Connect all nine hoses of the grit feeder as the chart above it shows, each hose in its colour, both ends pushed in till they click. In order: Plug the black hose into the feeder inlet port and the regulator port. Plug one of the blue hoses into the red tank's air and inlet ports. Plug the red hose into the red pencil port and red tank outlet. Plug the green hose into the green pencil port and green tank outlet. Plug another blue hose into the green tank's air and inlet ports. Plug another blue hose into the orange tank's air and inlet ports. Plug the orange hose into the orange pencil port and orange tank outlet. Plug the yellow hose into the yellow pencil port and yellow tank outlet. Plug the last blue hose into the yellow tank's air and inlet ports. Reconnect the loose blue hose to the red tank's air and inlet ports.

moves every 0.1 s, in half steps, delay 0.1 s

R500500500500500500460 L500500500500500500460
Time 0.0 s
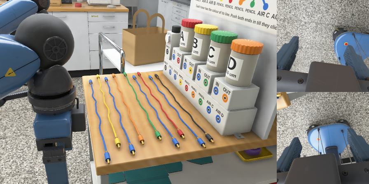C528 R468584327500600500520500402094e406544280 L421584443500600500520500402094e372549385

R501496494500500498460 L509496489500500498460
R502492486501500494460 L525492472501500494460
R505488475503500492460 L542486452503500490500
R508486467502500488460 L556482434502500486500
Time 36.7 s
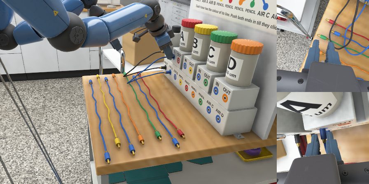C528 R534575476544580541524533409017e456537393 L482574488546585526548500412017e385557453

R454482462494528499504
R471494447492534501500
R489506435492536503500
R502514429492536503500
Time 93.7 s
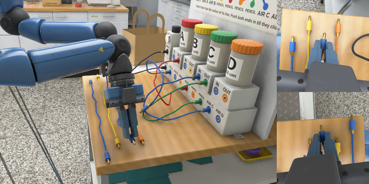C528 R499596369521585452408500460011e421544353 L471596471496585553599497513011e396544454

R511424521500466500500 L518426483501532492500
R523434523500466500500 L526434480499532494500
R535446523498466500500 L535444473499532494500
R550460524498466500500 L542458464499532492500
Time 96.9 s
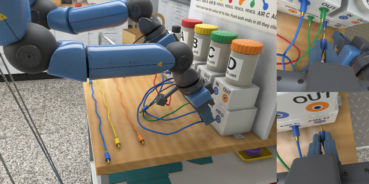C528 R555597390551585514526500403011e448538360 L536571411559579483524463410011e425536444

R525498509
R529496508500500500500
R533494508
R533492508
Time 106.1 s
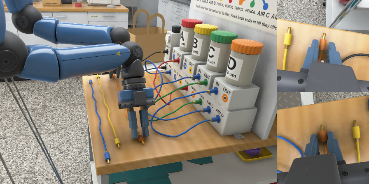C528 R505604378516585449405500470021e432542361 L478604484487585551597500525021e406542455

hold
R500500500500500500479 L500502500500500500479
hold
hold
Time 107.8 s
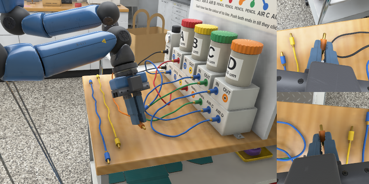C528 R504594380529585457415502448011e424543356 L481583479508585552600495492011e397544454

R508458513502470498500 L552468453497536496500
R506458511502470498500 L559482444497538494500
R505458509502472498500 L560488439497538494500
R509460509502472498500 L560490435495536495500
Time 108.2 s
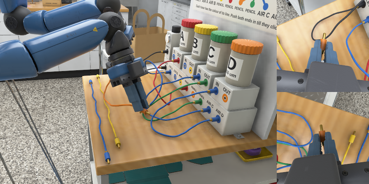C528 R505584383540585466431504428011e420544353 L494575467527585546592492461011e400543453

R515466508502472498500 L560494435495536497500
R521470507502470498500 L562494437495538497500
R529474504502470498500 L562492437495538497500
R534480501504472497500 L562492435497536494500
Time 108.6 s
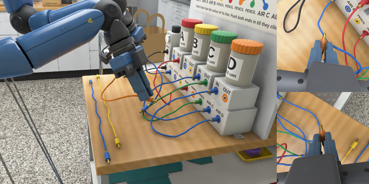C528 R509576384548585478449506414011e418544351 L507573453540585533577488438011e407542451

R540482501504472497500 L560492435497536494500
R542484498502470498500 L558492436495538497500
R542486498502470500500 L560492435495538497500
R542488500504472499500 L560492439495536495500
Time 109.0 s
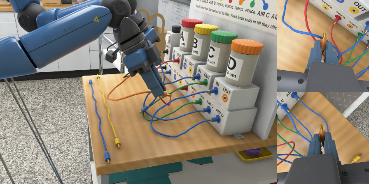C528 R518573384553585491470509405011e420544352 L521572438550584518556484419011e415540448

R542490500504472499500 L563496461495534495500
R542492500502472498500 L564502483495532497500
R542496500502472498500 L561514500496528499500
R543500502502470500500 L553526507496524499500
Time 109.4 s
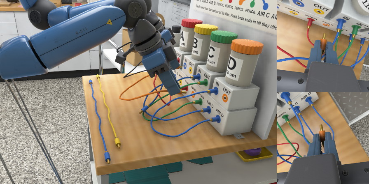C528 R527571384554584503488511401011e424544354 L533571431555583504536481409011e424537446

R545502502502470502500 L534548501498514498500
R545502502504472501500 L515568492
R540500501504474499500 L504578487
R534500499502476498500 L502576488
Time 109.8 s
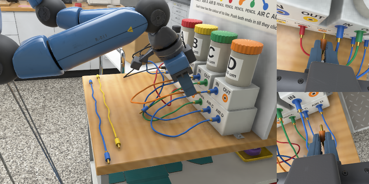C528 R538571385550584518513513402011e432543355 L542584430556583496525479405011e430534447

R524500501502482500500 L505562491
R516500502502488500500 L508544497
R508500501 L504524499
hold
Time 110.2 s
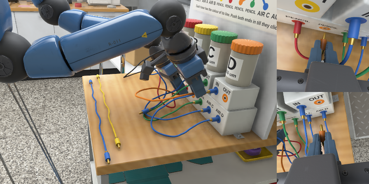C528 R543572385548584525526514404011e438541355 L543596428556583496525479405011e433532446

hold
hold
L500500500
hold
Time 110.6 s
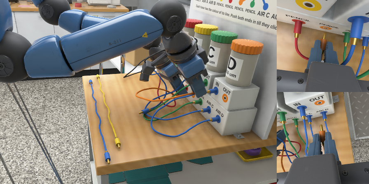C528 R543571385548584525525514404011e438541355 L543596428556583496525479406011e434532446

L504500501
L512500502500500502500
L521500505
L525498507
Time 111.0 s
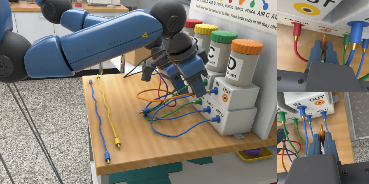C528 R543571385548584525525514404011e438541355 L545596429555583496525479405011e435531446

L527498506
L531496508
L531494508
L529494508
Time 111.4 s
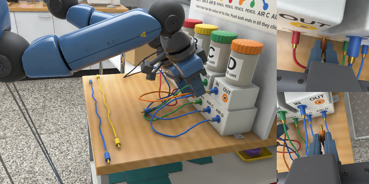C528 R542571385549584525525514404011e438541355 L548597429553584496525480405011e441527445

hold
hold
L521496505
hold
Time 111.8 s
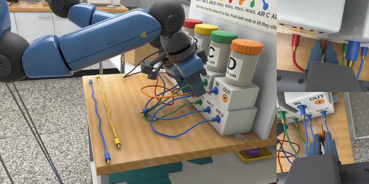C528 R542571385549584525525514404011e438541355 L549596430553585496525480405011e442526445

hold
hold
L512496502
L504496501501500494510
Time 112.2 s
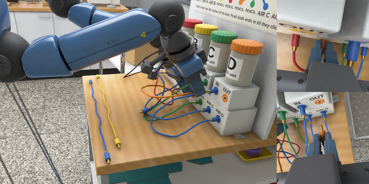C528 R542571385549584525525514404011e438541355 L549596430553585496525480405011e443526445

L502496500499500496506
hold
hold
hold
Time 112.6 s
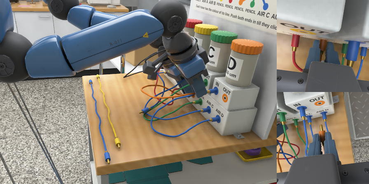C528 R543571385548584525525514404011e439541355 L550596430555584496525479406020e441527446

hold
R502502500 L498498500
R504506501496500501500 L484488498
R509512505492500499500 L467472498502498498500
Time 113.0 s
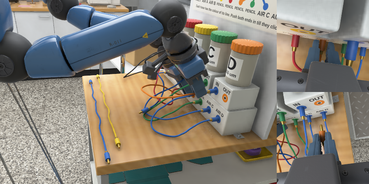C528 R543572385548584525525514404011e439541355 L549595430555583496525479406017e441527446

R515516506490500497500 L453452498504494497500
R521518505489500495500 L441436500504488501500
R523516507487500496500 L434434503504484501500
R525514507488500498500 L430440505506484501500
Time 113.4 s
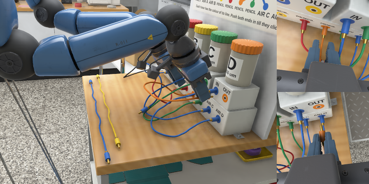C528 R547576386550585518526506404011e441540356 L538584430555583501531481407017e429534446

R525510505492500499500 L425456514506480503500
R523504505496500499500 L424470522506478503500
R517502506 L438484523506482503500
R515500506 L458492516505488503500
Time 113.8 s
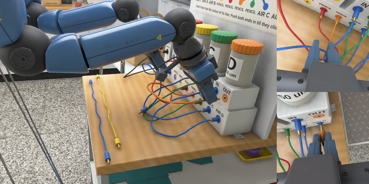C528 R553578388551585514526500403011e446539358 L522575433553584513544486411017e416540447

R508498503 L479496509
hold
hold
L500500498
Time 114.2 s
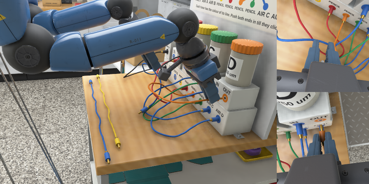C528 R554578388551585514526500403011e448538359 L518574435552584516548487413017e412541448

hold
hold
R508500503
R519500504
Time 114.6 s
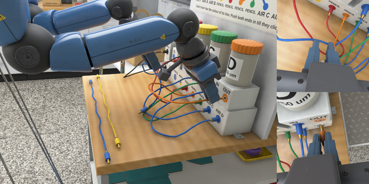C528 R554578388551585514526500403011e448538359 L518574435552584516548487413017e412541448

R523498505
R525498507
R529496508
R534494510
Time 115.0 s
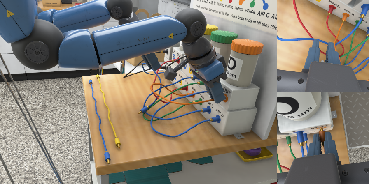C528 R558578389549586513526500403011e452536360 L517574434552584516548487413017e412541448

R534492510
hold
hold
hold
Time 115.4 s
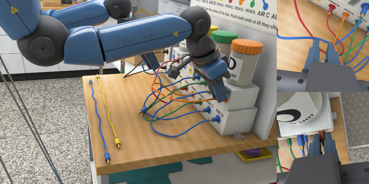C528 R560578390548587513526500403011e455535361 L517574434552584516548487413017e412541448

hold
hold
R512496502
R504496501503500494510
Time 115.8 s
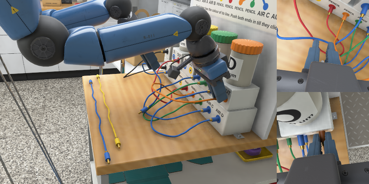C528 R560578390548587513526500403011e455535361 L517574434552584516548487413017e412541448

R502496502501500494506
hold
hold
hold
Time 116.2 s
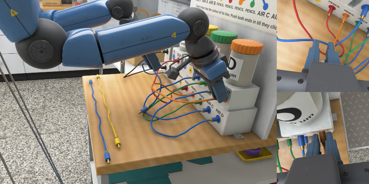C528 R560577390551585513526500403021e454536361 L518574435552584516548487413017e412541448

hold
R498498498 L498500502500498500504
R485488496 L491502507500494500500
R469480492500504500500 L484506514500488500500
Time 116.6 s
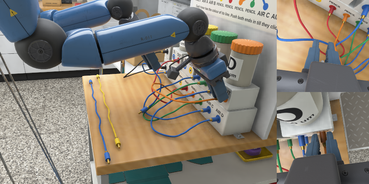C528 R560577390551585514526500403017e453536361 L518574435551584516548487413017e412541448

R455478492500518500500 L473508522502480502500
R447482493500530500504 L462510529502476502500
R445492493500534500500 L458512534500472502500
R446500491500534500500 L456514536501470504500
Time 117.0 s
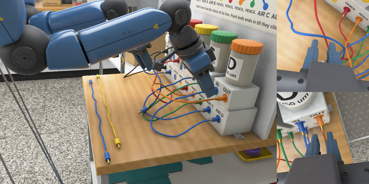C528 R549573388553585505510500401017e445539360 L511577440547585525562489422021e409542449

R448510489500536500500 L456514536503470504500
R448518487500536500500 L456514536503470504500
R448520487500536500500 L456514534503470504500
R448520487500536502500 L456514534502470502500
